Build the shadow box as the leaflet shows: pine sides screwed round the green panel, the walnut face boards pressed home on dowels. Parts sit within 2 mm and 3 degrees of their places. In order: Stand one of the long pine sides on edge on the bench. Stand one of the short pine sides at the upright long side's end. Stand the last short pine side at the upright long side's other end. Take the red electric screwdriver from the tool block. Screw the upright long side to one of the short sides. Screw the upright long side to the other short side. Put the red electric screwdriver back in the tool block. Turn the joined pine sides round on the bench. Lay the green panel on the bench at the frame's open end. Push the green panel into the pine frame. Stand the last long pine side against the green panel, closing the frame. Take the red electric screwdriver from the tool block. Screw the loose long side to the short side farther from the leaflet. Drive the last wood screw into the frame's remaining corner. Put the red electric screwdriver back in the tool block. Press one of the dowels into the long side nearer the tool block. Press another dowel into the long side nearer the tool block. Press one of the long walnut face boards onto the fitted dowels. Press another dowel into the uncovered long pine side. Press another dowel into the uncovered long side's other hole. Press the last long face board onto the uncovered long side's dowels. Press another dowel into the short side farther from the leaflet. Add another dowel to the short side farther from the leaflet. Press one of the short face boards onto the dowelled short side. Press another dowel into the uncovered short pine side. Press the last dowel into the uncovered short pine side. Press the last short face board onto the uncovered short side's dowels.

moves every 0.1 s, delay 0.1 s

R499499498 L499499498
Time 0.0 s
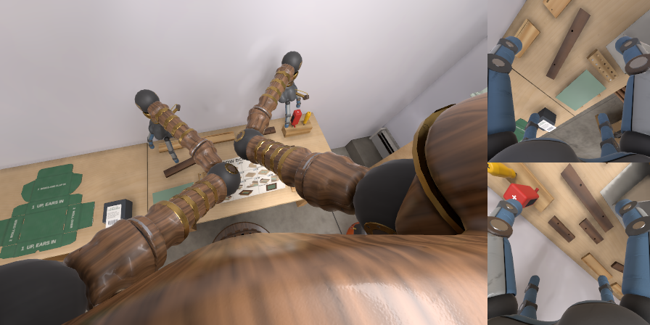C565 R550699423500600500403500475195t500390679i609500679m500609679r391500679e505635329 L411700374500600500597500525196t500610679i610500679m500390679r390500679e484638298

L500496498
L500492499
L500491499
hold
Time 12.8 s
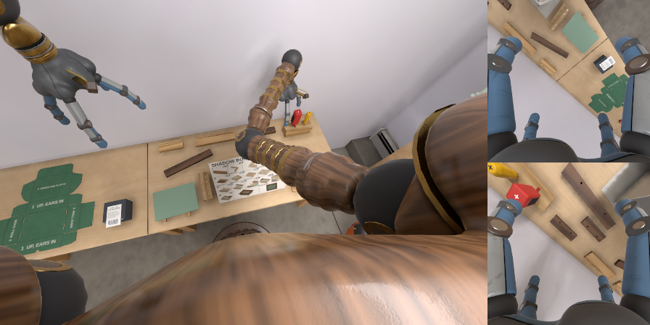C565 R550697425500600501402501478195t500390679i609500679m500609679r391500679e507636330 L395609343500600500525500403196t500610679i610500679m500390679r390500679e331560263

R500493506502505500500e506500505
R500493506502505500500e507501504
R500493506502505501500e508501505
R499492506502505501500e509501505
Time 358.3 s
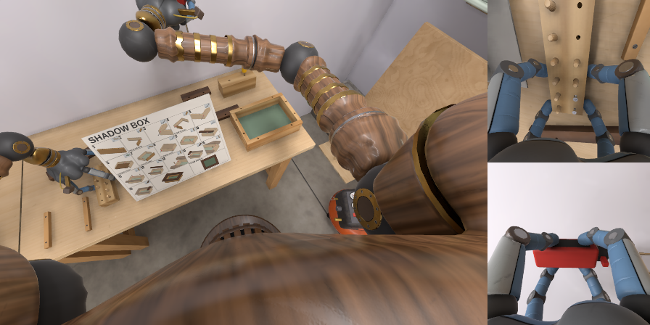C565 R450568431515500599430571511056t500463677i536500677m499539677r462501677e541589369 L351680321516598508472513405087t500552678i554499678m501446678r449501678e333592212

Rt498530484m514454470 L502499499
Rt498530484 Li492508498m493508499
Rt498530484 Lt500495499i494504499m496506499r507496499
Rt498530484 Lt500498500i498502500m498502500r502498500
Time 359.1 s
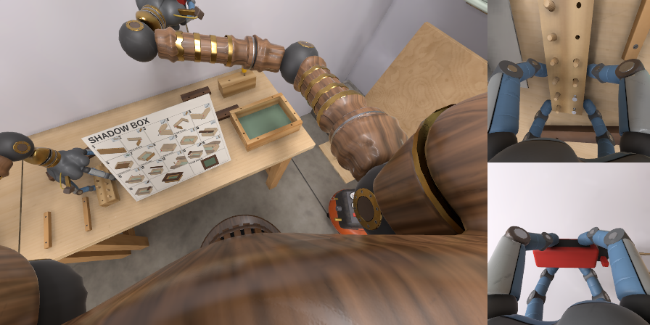C565 R450568431515500599430571511056t500463677i536500677m499539677r462501677e541589369 L351680321516598508472513405090t500554678i556498679m502444678r448502678e333592212

Rt498530484 Lt500507500i506501500m499494500r492499500
Rt498530484 Lt500511500i509502500m499490500r488498500
Rt497530484m515454470 Lt500512501i507501500m499493501r487499501
Rt497530484i458518474 Lt500510501i503501500m499497501r489499501
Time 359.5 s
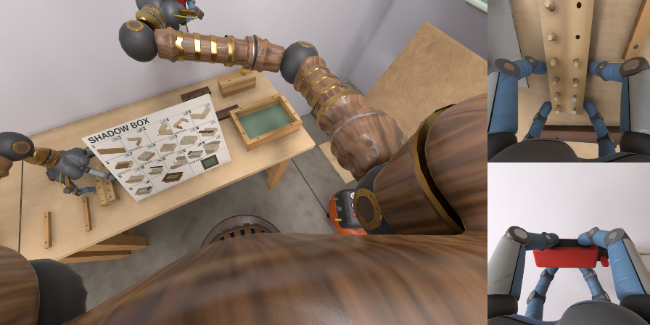C565 R450568431515500599430571511056t500463677i536500677m499539677r462501677e541589369 L351680321516598508472513405105t500561678i562499679m501437678r440500678e333592212

Rt497530484 L500499499r491499501
Rt497530483i458518473r547480468 L500495499
Rt497530484 L499488498t500498500i496500500m500504499r503500500
Rt497530484 L497476497t500491499i492500499m500508499r512501499e497488498
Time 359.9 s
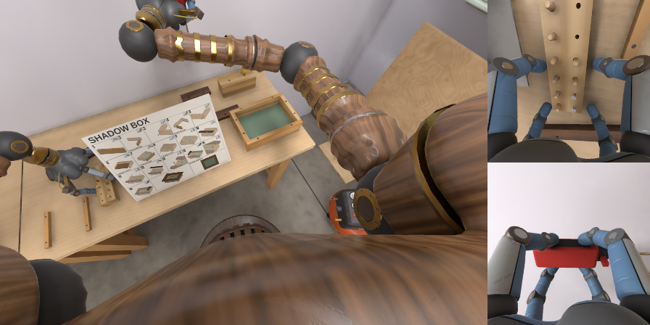C565 R449568431515500599430571511056t500463677i537500677m499539677r462501677e541589369 L351678321516598508472513405114t500569679i564500679m500436679r431499679e333591212

Rt497530484 L495466496t500488499i487500498m500512498r517501498e495479497
Rt497530484 L494459495t500500501i503500500m500497500r500501500
Rt497530484 L495459495t500504501i508500501r494500501
Rt497530484m515454469 L497474497
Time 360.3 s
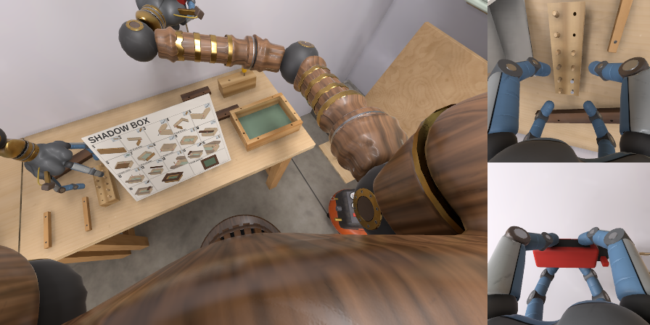C565 R450568431515500599430571511056t500463677i537500677m499539677r462501677e541589369 L348661319516598509472513405104t500563679i560500678m500439678r439500678e331581209

Rt497530484 L499491499
Rt497530484
Rt497530484i458519473r547479468
Rt497530484m516454469 B500500501
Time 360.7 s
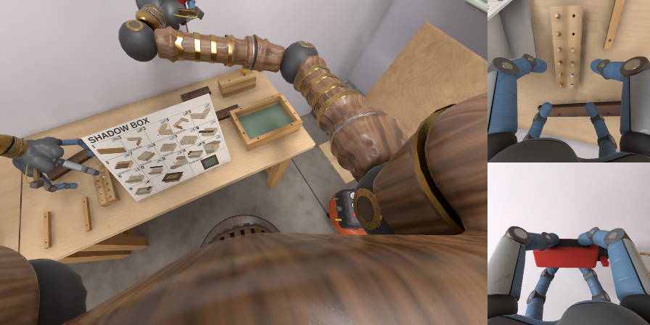C565 R450568431515500599430571511056t500463677i537500677m499539677r462501677e541589369 L348659319517598509472513405108t500564679i564500679m500437678r437500679e331580209

Rt497530484 B499499506
Rt497530484 B496498516
Rt497530484 B492497527
Rt497530484 B489496538
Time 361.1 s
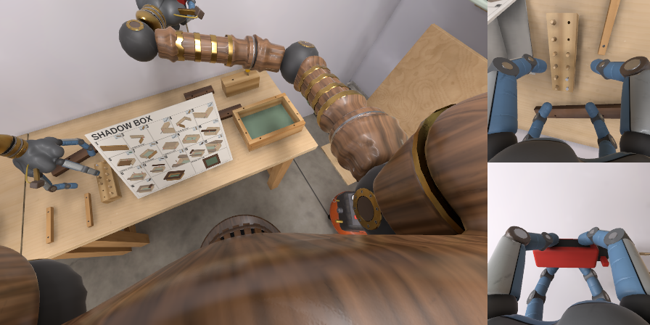C565 R450569430515500599430571511056t500463677i537500677m499539677r462501677e541589368 L348659318517598508472513405108t500564679i564500679m500437678r437500679e331580208

Rt497530484 B487495547
Rt497530484 B485494556
Rt497530484 B483493563
Rt497530484 B482491569
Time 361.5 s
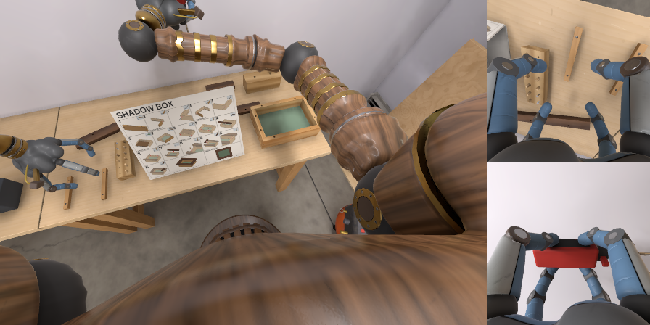C565 R450568431515500599430571511056t500463677i537500677m499539677r462501677e541589369 L348659319517598508472513405108t500564679i564500679m500437678r437500679e331580208

Rt497530484 B481491573
Rt497530484 B480491576
Rt497530484 B480491577
Rt497530484m517454469r547478468 B480490577
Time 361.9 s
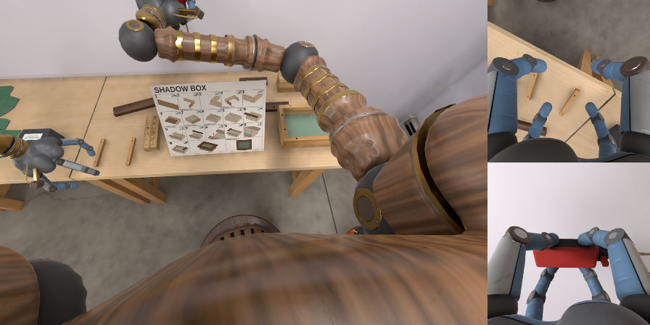C565 R450568431515500599430571511056t500463677i537500677m499539677r462501677e545589369 L348659319517598509472513405108t500564679i564500679m500437678r437500679e330580215

Rt497530484i458520473 B480491574
Rt497530484 B482492569
Rt497530484 B484493563
Rt497530484 B485493556
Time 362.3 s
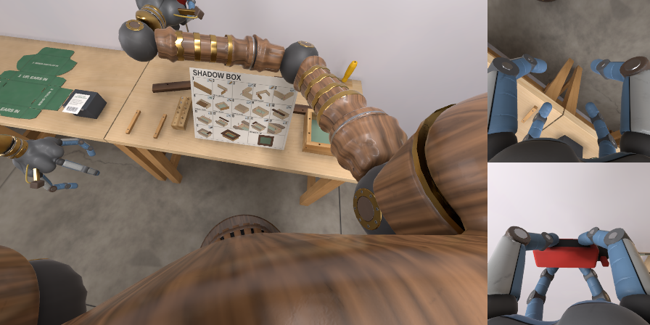C565 R450568431515500599430571511056t500463677i537500677m499539677r462501677e544589370 L348659319517598509472513405108t500564679i564500679m500437678r437500679e330580214

Rt497530484 B487495547
Rt497530484 B490496538
Rt497530484 B493497528
Rt497530484 B496498516
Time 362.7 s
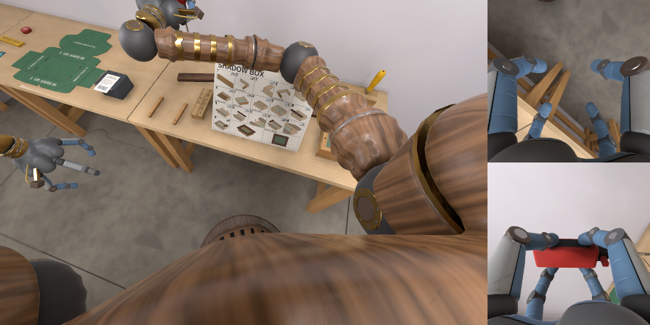C565 R450568431515500599430571511056t500463677i537500677m499539677r462501677e541589370 L348659319517598509472513405108t500564679i564500679m500437678r437500679e331580209

Rt497530484
Rt497530484
Rt497530484
Rt497530484
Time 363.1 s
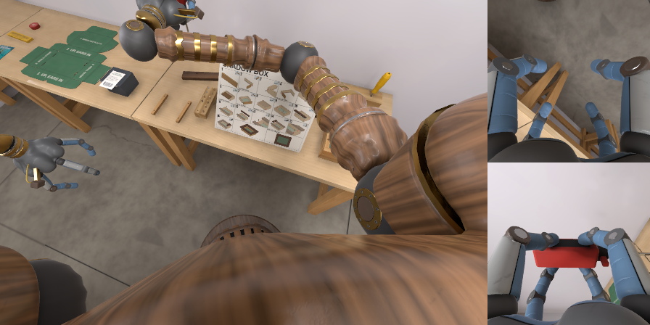C565 R450569431515500599430571511056t500463677i537500677m499539677r462501677e541589369 L348659319517598509472513405108t500564679i564500679m500437678r437500679e331580209

Rt497530484
Rt497530484m518454469
Rt497530484i458521473
Rt497530484
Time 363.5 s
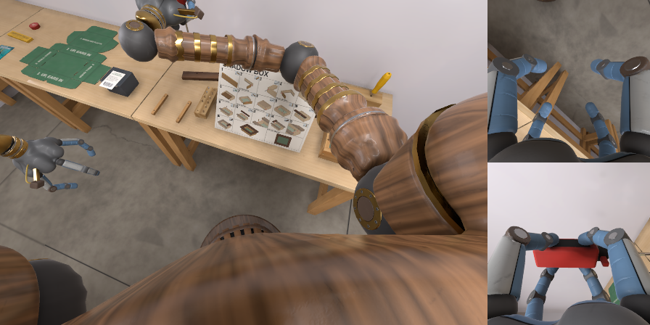C565 R450568431515500599430571511056t500463677i537500677m499539677r462501677e541589370 L348659319517598509472513405108t500564679i564500679m500437678r437500679e331580209

Rt497530484
Rt497530484
R502502499t497530484
R503515499t497530484
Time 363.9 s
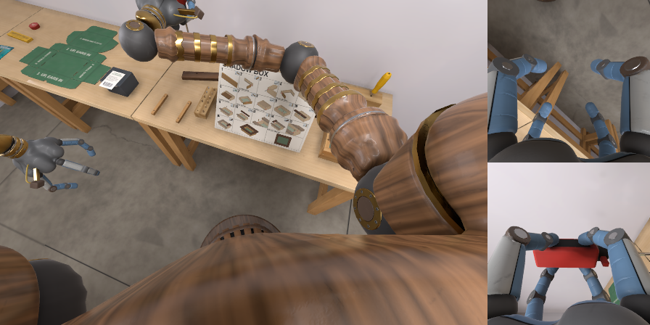C565 R450569431515500599430571511056t500463677i537500677m499539677r462501677e541590369 L348659319517598509472513405108t500564679i564500679m500437678r437500679e331580209

R504530499t497530484
R505543500t497530484
R505549501501500500500t497530484
R505552500t497530484e505525491
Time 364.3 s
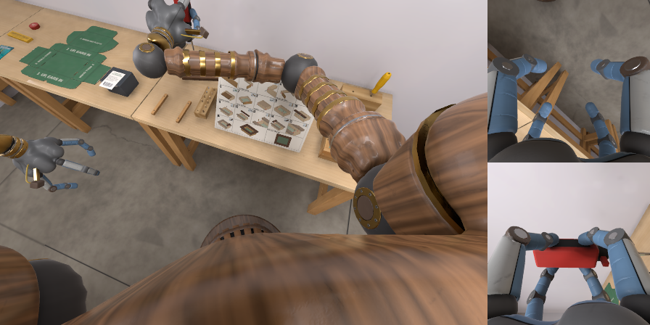C565 R451587431515499599430571511056t500463677i537500677m499539677r462501677e544600366 L348659319517598509472513405108t500564679i564500679m500437678r437500679e331580209

R505552500t497530484e504524491
R505552500t497530484e503525490
R505551500500500499500t496530484e502524489
R505547500t496530484e501521489
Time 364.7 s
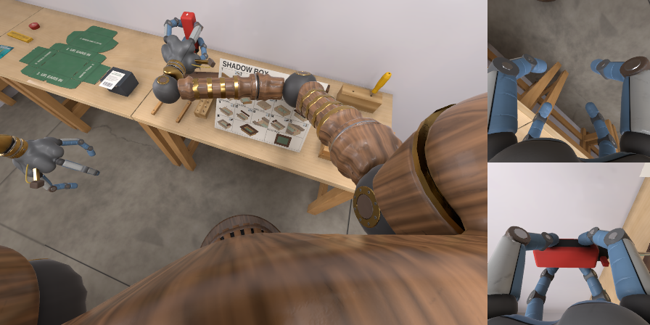C565 R453610432516499599431571512056t500463677i537500677m499539677r462501677e546610362 L348659319517598509472513405108t500564679i564500679m500437678r437500679e331580209

R503543500t496530484e499519490
R503538499t496530484e497517491
R502532499t496530484e497514492
R501525499t496530484m519454468
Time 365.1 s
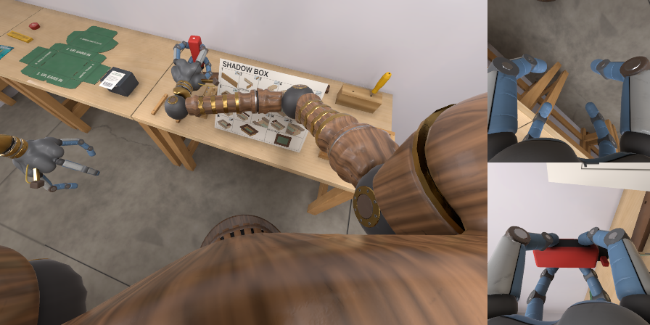C565 R453628432516498599431571512056t500463677i537500677m499539677r462501677e546618358 L348659319517598509472513405108t500564679i564500679m500437678r437500679e331580209

R501517499t496530484
R502507499t496530484
Rt496530484
R501498499t496530484
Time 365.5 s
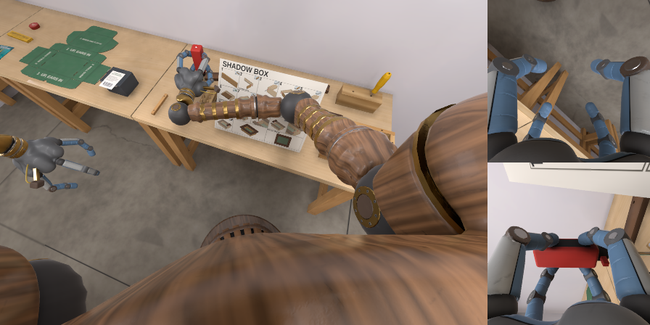C565 R453633432516499599431571512056t500463677i537500677m499539677r462501677e546620357 L348659319517598509472513405108t500564679i564500679m500437678r437500679e331580209

Rt496530484
Rt496530484
R501499499t496530484
R501501499t496530484
R501502499t496530484
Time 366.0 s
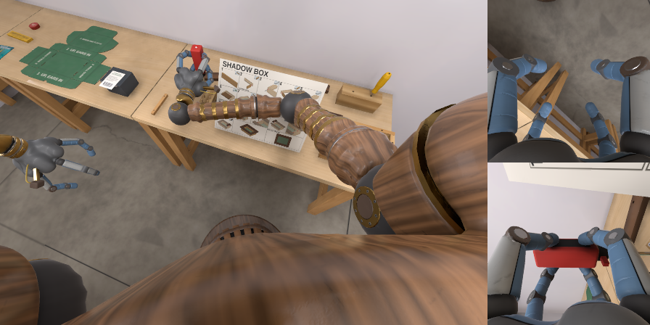C565 R453634432516499599431571512056t500463677i537500677m499539677r462501677e546620357 L348659319517598509472513405108t500564679i564500679m500437678r437500679e331580209

R501502498t496530484
R501502498t496530484
R501502499t496530484
R501502500t496530484
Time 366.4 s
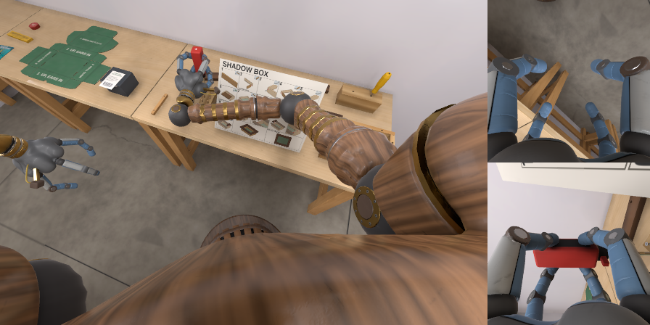C565 R453635432516499599431571512056t500463677i537500677m499539677r462501677e545621356 L348659319517598509472513405108t500564679i564500679m500437678r437500679e331580209

R502502499t496530484
R502502499t496530484
R501502499t496530484i458522473
Rt496530484
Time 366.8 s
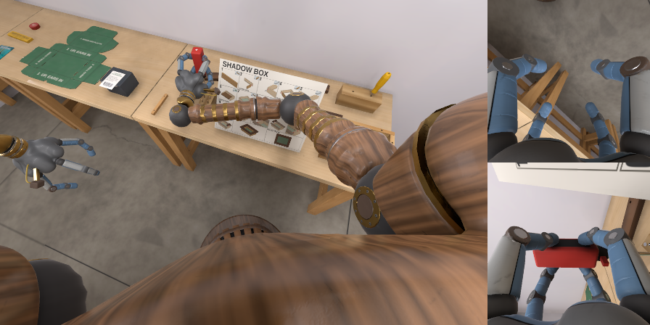C565 R453636432516499599431571512056t500462677i537499677m499538677r462501677e545621356 L348659319517598509472513405108t500564679i564500679m500437678r437500679e331580209

R501501499t496530484
Rt496530484
Rt496530484
Rt496530484m520454468
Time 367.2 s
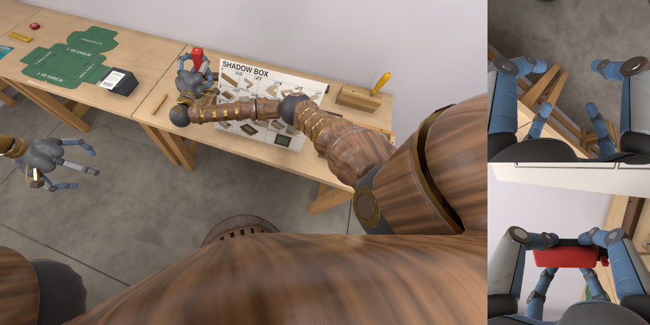C565 R453636432516498599431571512056t500462677i537500677m499538677r462501677e545621356 L348659319517598509472513405108t500564679i564500679m500437678r437500679e331580209

Rt496530484
Rt496530484
Rt496530484
Rt496530484
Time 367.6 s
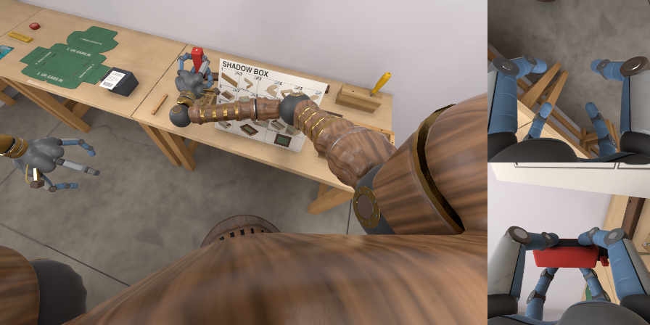C565 R453636432516498599431571512056t500462677i537499677m499538677r462501677e545621356 L348659319517598509472513405108t500564679i564500679m500437678r437500679e331580209

R501498499t496530484
R501496499t496530484
R502494499t496530484
R502490499t496530484
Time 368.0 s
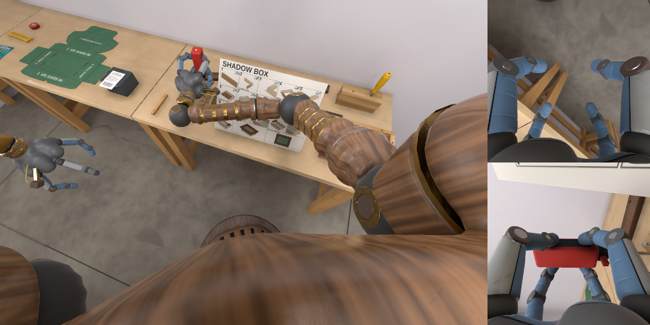C565 R453635432515499599431572512056t500463677i537500677m500539677r462501677e545621356 L348659319517598509472513405108t500564679i564500679m500437678r437500679e331580209

R502486499t496530484
R501483499t496530484
R501481499t496530484
R502481500t496530484
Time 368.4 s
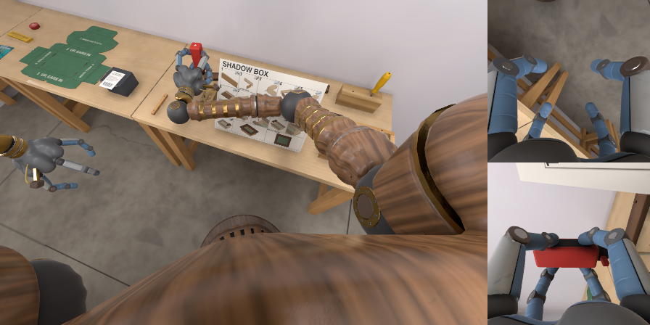C565 R453629431515499599431571511056t500463677i537500677m500539677r462501677e546619358 L348659319517598509472513405108t500564679i564500679m500437678r437500679e331580209

R502483500t496530484
R502487499t496530484i457522472e498492504
R502492499t496530484
Rt496530484
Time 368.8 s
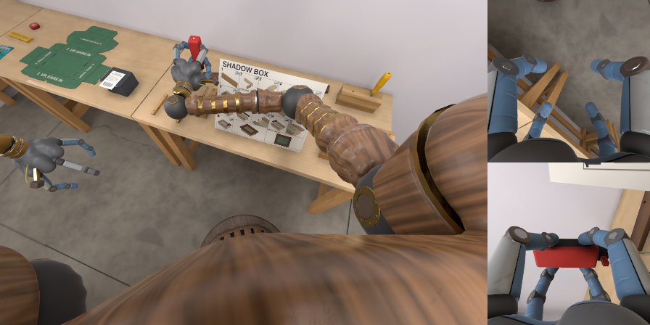C565 R453624432516499599431572512056t500463677i537500677m500539677r462501677e546616359 L348659319517598509472513405108t500564679i564500679m500437678r437500679e331580209

R501499499t496530484
Rt496530484
R501496499t496530484 L502496499t500496499i497500500m500503500r503500500
R501483499t496530484 L507487499499502499500t500490499i491500500m500508500r509500500
R501472498498499502500t496530484 L512477499498504498500t500488500i488500500m500511501r512500500
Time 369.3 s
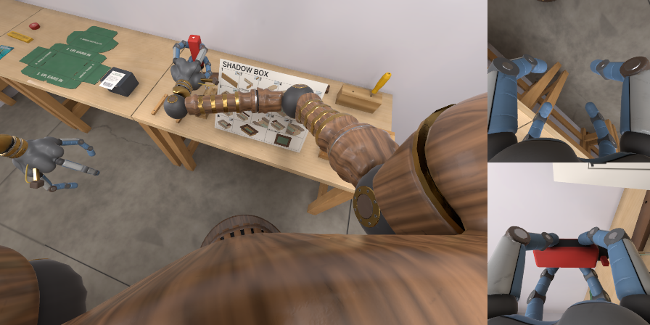C565 R453623432516499599431572512056t500463677i537500677m500539677r462501677e546616359 L348658319517598508472513405104t500562679i562500679m500438678r438500679e331580209

R502473494493497506500t496530484 L517467499496505498500t500489500i488500500m500511500r512500500
R503481490489495509500t496530484 L520460499495506498500t500489500i488500500m500512500r512500500e494478519
R502491489488494510500t496530484 L521457500496507497500t500488500i488500500m500512500r512500500e494474518
R502500489487494510500t496530484 L521458500496507497500t500489500i488500500m500512500r512500500
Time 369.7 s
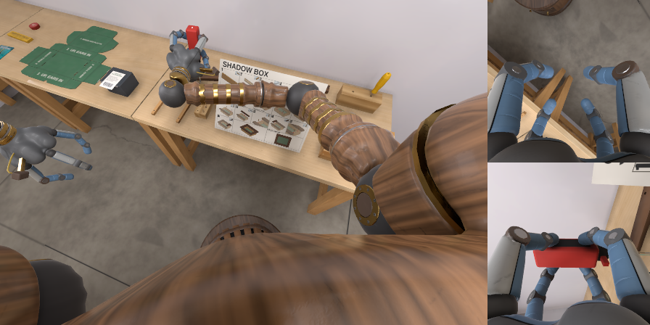C565 R453613428508515599423563497056t500463677i537500677m500539677r462501677e551615360 L357641319521598501463508407071t500544679i545500679m500454679r455500679e328569215

R501504488487494510500t496530484e511510494 L521458500495507497500i493500500r507500500
R501503487487494511500t496530484e512508493 L521458500495507496500t500497499i495500498m500505498r506500498
R502503486487494511500t496530484 L521459499495507496500t500498500i498500500m500502500r503500500
R503502484487494510500t496530484 L521459499495506497500t500499500i499500500r501500500
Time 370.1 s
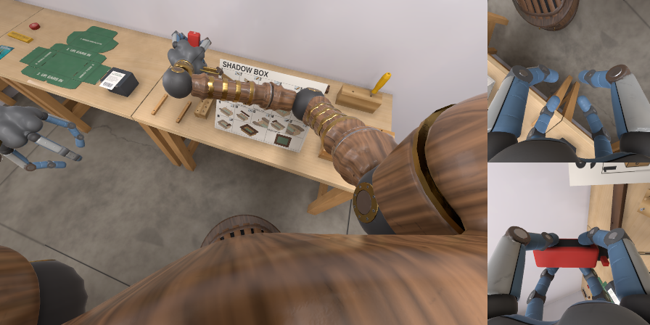C565 R452617423495535593415547478056t500463677i537500677m500539677r462501677e556620357 L366623318525596491454504411055t500537678i537500678m500462678r463500678e327559222

R503500481486493510500t496530484 L522458499495506497500t500497499i495500499m500505499r505500499
R502499479486493511500t496530484m520454468r546478468 L521459499496507496500t500498500i498500500m500502500r502500500e501479523
R503498476486494511500t496530484 L518466500496506496500t500499500i499500500m500501500r501500500e501481520
R502496473486493510500t496530484 L513474500497504498500t500497499i496500498m500505498r505500498
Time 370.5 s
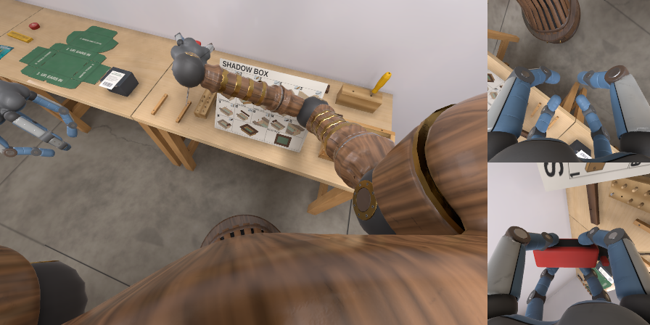C565 R452617413479552583412526461056t500463677i537499678m500539677r462501677e561626353 L374606318528595483446501416051t500535678i535500678m500465678r466500678e327550229

R502494471486493510500t496530484 L507486499498502499500t500501500i500500501m499500500r501500500
R503494468486494510500t496530484 Lt500498499i496500499m500504499r504500499
R503492466486494510500t496530484 L501499499t500495499i493500498m500507498r507500498
R503490466486494509500t496530484 Lt500501501i501500501m500498501r497500501
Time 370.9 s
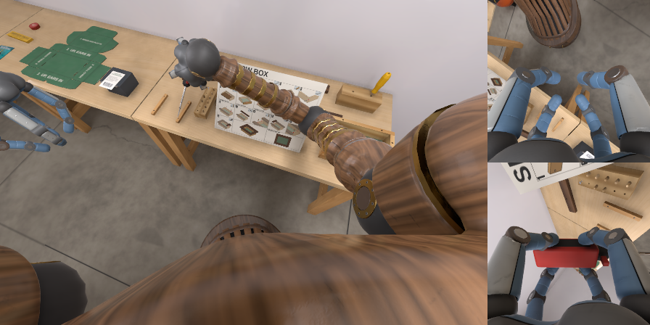C565 R452616399462564567414503449056t500463677i537499678m500539677r462501677e563632348 L375603318528594481444500417043t500532677i531500677m500469677r471500677e327548231

R503487470485495509500t496530484 Lt500501501i499500501m500500501r499500501
R502484474485496510500t496530484 Lt500503501i505500502m500495502r494500502
R502480481484498509500t496530484e494496504 Lt500502501
R501475490484500508500t496530484e491487512
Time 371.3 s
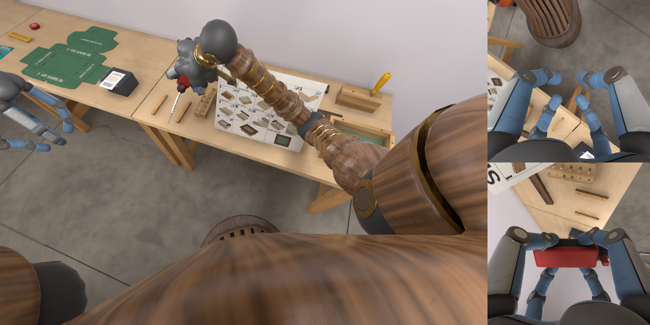C565 R452609387449570549419478446056t500462677i537499678m500539677r462501677e561634347 L375603318528594481444500417048t500534678i533500679m500466678r467500678e327548232

R501469503483503506500t496530484e488478519
R501466513483505505500t496530484e492466526
R503468516483506504500t496530484e504457529
R505473514483504503500t496530484e512456526
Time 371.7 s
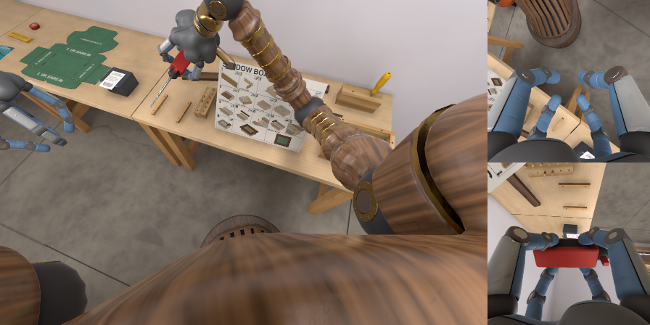C565 R452596391445577533418459459056t500462677i537499678m500539677r462501677e560620357 L375603318528594481444500417050t500535679i535500679m500466678r466500678e327548231

R507480510482502502500t496530484e517462520
R509488507482501502500t496530484e520468515
R511495503482500502500t496530484e518480508
R511498499482499502500t496530484e517484505
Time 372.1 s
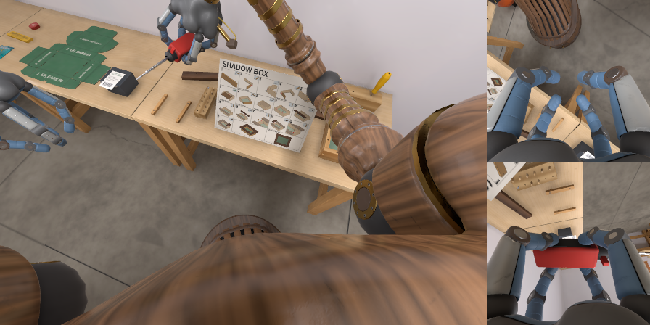C565 R455591393444581516419449472056t500462677i537499678m500538677r462501677e565607363 L375603318528594481444500417050t500535679i535500679m500466678r466500678e327548231

R510498495482500502500t496530484e513486504
R511497492482502501500t496530484e509492502
R509492488484506499500t496530484e506488504
R506486484486510497500t496530484e508481506
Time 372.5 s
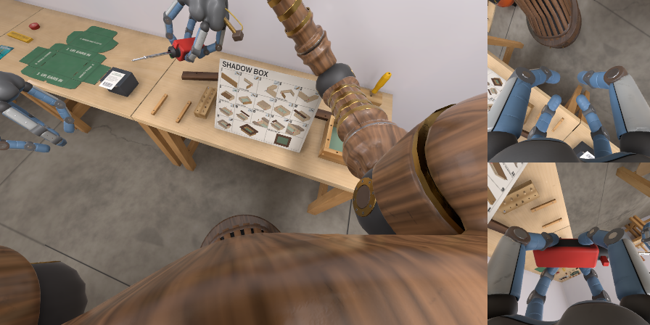C565 R458590390442581494419442489056t500462677i537499678m500538677r462501677e571602365 L375603318528594481444500417050t500535679i535500679m500466678r466500678e327548231

R503480481489513496500t496530484e508472508
R502478480492515495500t496530484e509465509
R502479480495516494500t496530484e504466509
R503481481496516494500t496530484e502471507
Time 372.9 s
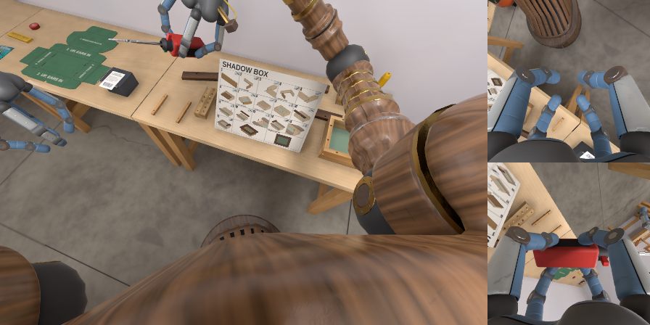C565 R459582381448585495416449519056t500462677i537499678m500538677r462501677e576587369 L375603318528594481444500417050t500535679i535500679m500466678r466500678e327548231

R504485483496516494500t496530484e506464506
R506490484496516493500t496530484e506464505
R509495484496516493500t496530484e503474503
R510497485496516493500t496530484e508471501
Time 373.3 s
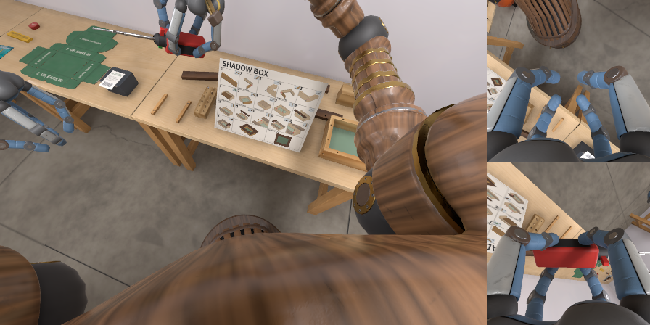C565 R461577374457590502419460543056t500462677i537499678m500538677r462501677e578572371 L375602318528594481444500417050t500535679i535500679m500466678r466500678e327548231

R512501486495516493500t496530484e510469500
R514504486495516493500t496530484e506478500
R514506487496516493500t496530484e506478499
R514507488496516493500t496530484e511468497
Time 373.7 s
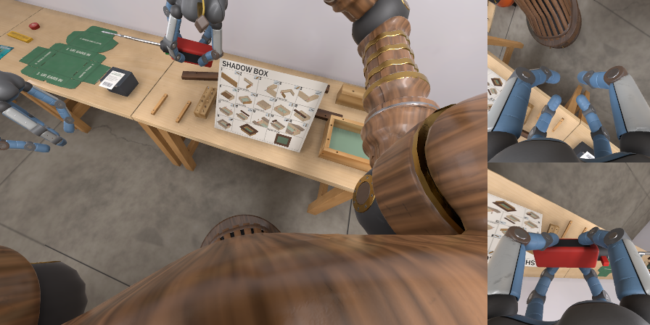C565 R467580368468595506429472564056t500462677i537499678m500539677r462501677e582560371 L375602318528594481445500417050t500535679i535500679m500466678r466500678e327548231

R516510488496516493500t496530484e508475497
R517511488496516493500t496530484e503487498
R517512489496516492500t496530484e501493500
R517514489495516492500t496530484e504481497
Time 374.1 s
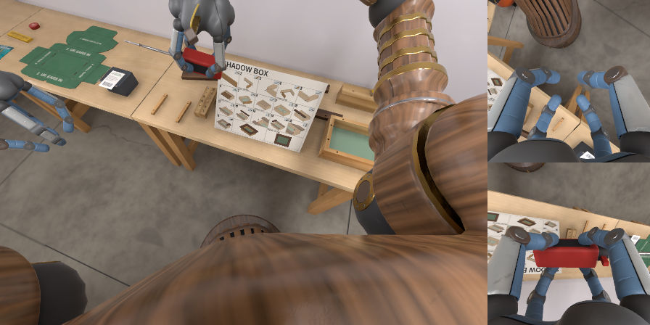C565 R474586364481598506445484582056t500462677i537499678m500539677r462501677e585552370 L375602318528594481445500417050t500535679i535500679m500466678r466500678e327548231

R518514489496516493500t496530484e507474495
R519515489496516492500t496530484e507482496
R518514489496515493500t496530484
R517514490496515493500t496530484
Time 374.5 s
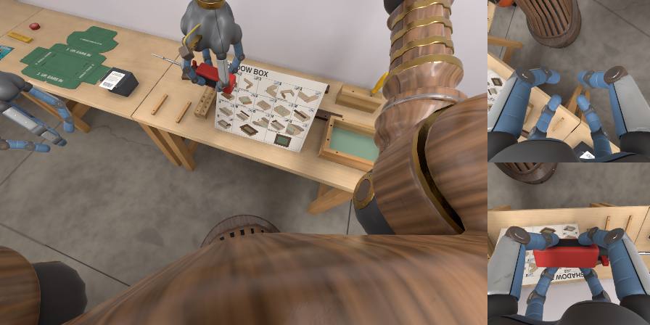C565 R481593359493600504466494594056t500462677i537499678m500539677r462501677e588544368 L375602318528594481444500417050t500535679i535500679m500466678r466500678e327548232

R515511492496513494500t496530484
R512508494497510495500t496530484
R507504496t496530484
Rt496530484
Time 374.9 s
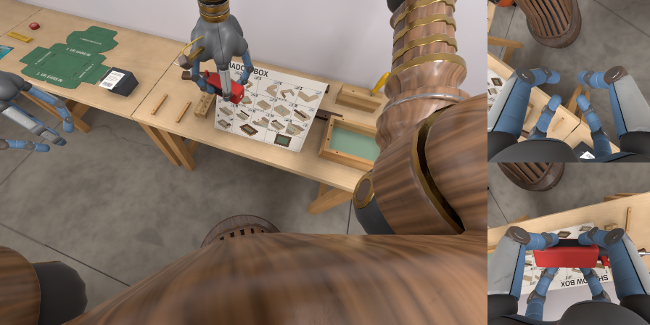C565 R486598357501600500480500598056t500462677i537499678m500539677r462501677e588544368 L375602318528594481444500417050t500535679i535500679m500466678r466500678e327548231

Rt496530484
R501498499500500500500t496530484
Rt496530484
Rt496530484 B500499496
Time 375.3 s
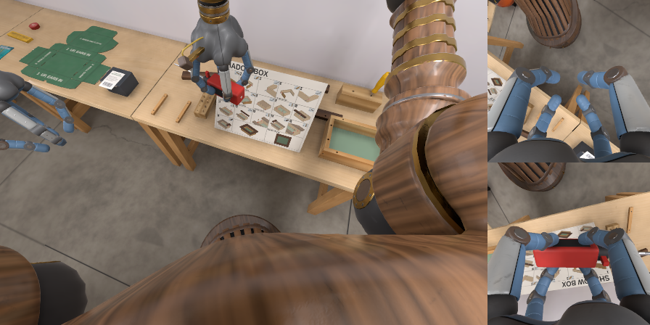C565 R486598356501600499480501598056t500462677i537499678m500539677r462501677e588544368 L375602318528594481444500417050t500535679i535500679m500466678r466500678e327548231

Rt496530484 B500498488
Rt496530484 B500498480
Rt496530484 B500497473
Rt496530484 B500495466
